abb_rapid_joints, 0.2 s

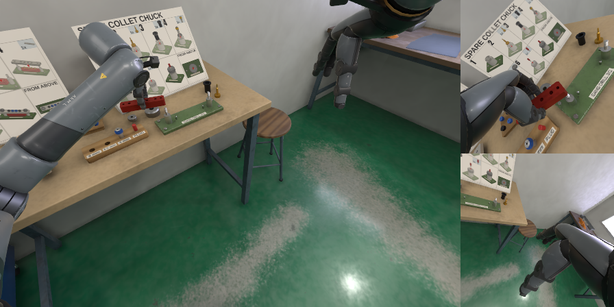R joints 71 71 -27 110 -104 102 -133, 499 -160 270, 0 0 -100, 100 0 0, 96, tips 17 -13 122, 29 106 123, 6 107 125, -18 107 121. L joints 44 55 -26 101 40 -92 54, 660 315 110, 0 1 -100, -93 -36 0, 24, tips 17 -28 123, 25 -68 124, 6 -68 124, -14 -42 57. Torso joints 550. Base. Camera 131 6 455, 68 5 -73, 7 -100 0
T_ROB_R: MoveAbsJ [71.2,71.3,-26.7,109.7,-103.7,101.8,-132.8], vmax, fine, tool0;
T_ROB_R: g_MoveTo 96.0;
T_ROB_R: Set_thumb [16.8,-12.7,121.9];
T_ROB_R: Set_index [29.1,106.0,123.5];
T_ROB_R: Set_middle [5.6,107.0,124.6];
T_ROB_R: Set_ring [-18.0,106.8,121.1];
T_ROB_L: MoveAbsJ [44.3,55.5,-26.2,101.1,39.7,-91.7,54.2], vmax, fine, tool0;
T_ROB_L: g_MoveTo 24.1;
T_ROB_L: Set_thumb [16.8,-27.7,122.8];
T_ROB_L: Set_index [25.5,-68.4,124.3];
T_ROB_L: Set_middle [5.6,-68.3,124.1];
T_ROB_L: Set_ring [-13.5,-42.4,56.6];
Set_torso [549.9];
Set_base [0.0,0.0,0.0];

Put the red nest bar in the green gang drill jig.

T_ROB_R: MoveAbsJ [71.1,71.4,-26.5,109.7,-103.6,101.7,-132.8], vmax, fine, tool0;
T_ROB_L: MoveAbsJ [52.6,47.5,-33.2,93.5,33.6,-95.8,62.6], vmax, fine, tool0;
T_ROB_L: g_MoveTo 9.1;
T_ROB_L: Set_thumb [19.8,-53.2,113.6];
T_ROB_L: Set_index [24.5,-54.5,120.4];
T_ROB_L: Set_middle [5.6,-55.9,119.5];
T_ROB_L: Set_ring [-13.3,-41.7,57.0];
Set_base [-0.2,0.0,0.0];
